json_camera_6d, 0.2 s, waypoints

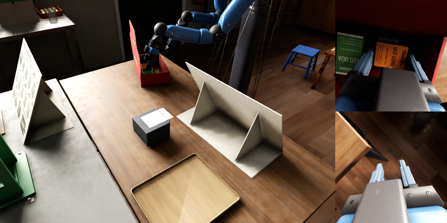R 11 -482 1621, -53 67 53, -1 -63 78, 40. L -125 -273 1342, -39 77 49, -24 -61 76, 78. Base. Camera 676, 0 -78 -63
{"right": {"position": [0.011, -0.482, 1.621], "rotation": [-0.849, -0.408, -0.336, -0.009, -0.626, 0.780], "gripper": 0.040}, "left": {"position": [-0.125, -0.273, 1.342], "rotation": [-0.886, -0.178, -0.428, -0.243, -0.608, 0.756], "gripper": 0.078}, "base": [0.000, 0.000, 0.000]}

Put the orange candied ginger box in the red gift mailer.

{"right": {"position": [0.011, -0.482, 1.621], "rotation": [-0.849, -0.408, -0.336, -0.009, -0.626, 0.780], "gripper": 0.040}, "left": {"position": [-0.125, -0.271, 1.343], "rotation": [-0.886, -0.178, -0.428, -0.243, -0.608, 0.756], "gripper": 0.091}, "base": [0.000, 0.000, 0.000]}
